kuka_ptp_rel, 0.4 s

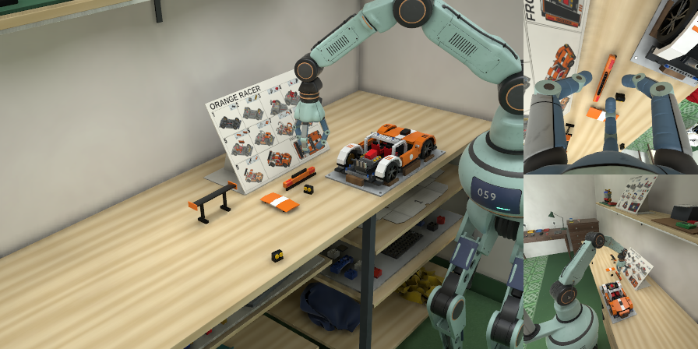R joints 63 43 84 11 50 -151, 243 -521 110, 2 0 -100, 17 99 0, 46, tips 0 -39 147, 23 13 147, -23 13 146. Torso joints 261. Base. Camera 1649 602 928, -65 -61 -45, -67 74 -5

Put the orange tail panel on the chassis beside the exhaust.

PTP_REL {A1 -1.36, A2 4.17, A3 -1.41, A4 -0.91, A5 -2.68, A6 -6.64}
GRIP(1.0)
SET_thumb({thumb_x 0.0, thumb_y 12.7, thumb_z -4.9})
SET_index({index_x -13.9, index_y -8.2, index_z -8.0})
SET_middle({middle_x 14.2, middle_y -7.9, middle_z -7.1})
